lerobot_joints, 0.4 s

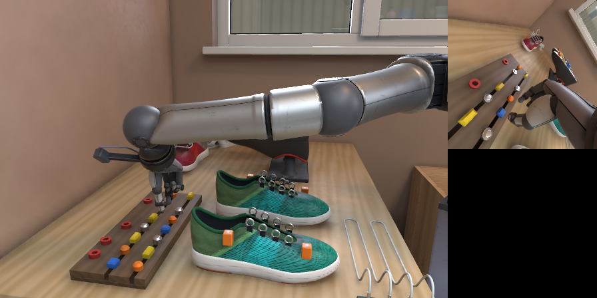R joints 86 0 -85 52 53 -87 96, 476 -465 82, -1 0 -100, -82 -57 1, 14, tips 13 20 104, 12 58 105, 5 37 62, -8 34 56. Torso joints 744. Base. Camera 855 112 382, -66 -70 -27, -73 68 0
{"j1.pos": 85.8, "j2.pos": -0.3, "j3.pos": -84.8, "j4.pos": 52.4, "j5.pos": 52.8, "j6.pos": -86.6, "j7.pos": 96.2, "grip.pos": 18, "thumb_x.pos": 12.7, "thumb_y.pos": 20.3, "thumb_z.pos": 104.2, "index_x.pos": 12.5, "index_y.pos": 58.2, "index_z.pos": 104.9, "middle_x.pos": 5.4, "middle_y.pos": 36.6, "middle_z.pos": 62.4, "ring_x.pos": -8.3, "ring_y.pos": 33.5, "ring_z.pos": 55.8, "t1.pos": 743.7, "forward.pos": 0.0, "left.pos": 0.0, "turn_left.pos": 0.0}

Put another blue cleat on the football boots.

{"j1.pos": 84.0, "j2.pos": 0.6, "j3.pos": -83.4, "j4.pos": 50.3, "j5.pos": 53.3, "j6.pos": -85.3, "j7.pos": 98.2, "grip.pos": 18, "thumb_x.pos": 12.8, "thumb_y.pos": 20.3, "thumb_z.pos": 104.2, "index_x.pos": 12.3, "index_y.pos": 58.4, "index_z.pos": 104.9, "middle_x.pos": 5.1, "middle_y.pos": 36.6, "middle_z.pos": 62.7, "ring_x.pos": -8.3, "ring_y.pos": 33.6, "ring_z.pos": 55.8, "t1.pos": 743.7, "forward.pos": -0.1, "left.pos": -0.1, "turn_left.pos": 0.0}
